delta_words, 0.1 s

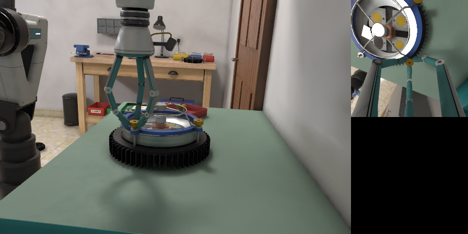R -84 192 612, 0 100 0, -15 0 -99, 18, tips 0 -15 199, 14 8 199, -14 8 199. Base. Camera 294, 1 28 96, 100 -4 0

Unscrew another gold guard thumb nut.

R up 1 near 1 ccw 7 close 15t500516495i480489492m520489492 B500500500
